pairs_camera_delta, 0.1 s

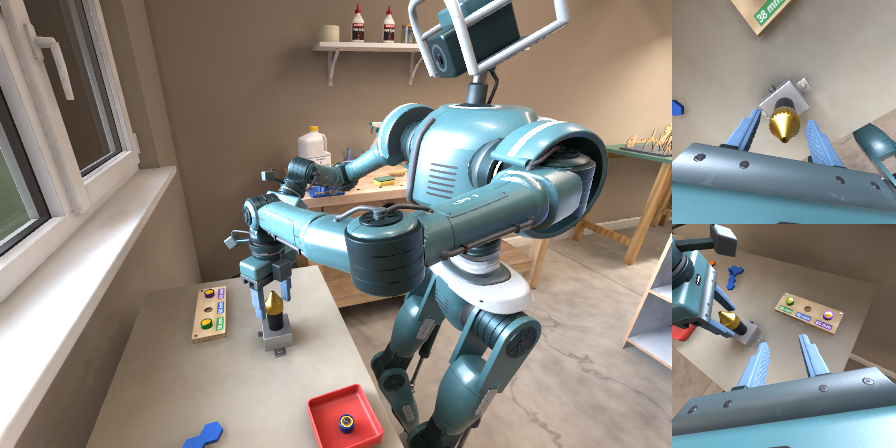R -172 37 814, -40 87 -28, -83 -22 51, 42. L -131 168 688, 1 92 40, 58 -33 74, 62. Base. Camera 526, -1 -91 -41

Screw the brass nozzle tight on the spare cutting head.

R: position x=+0 y=+0 z=+0 | L: position x=+1 y=-29 z=-14 rotation rx=+0.1 ry=-0.5 rz=+0.4
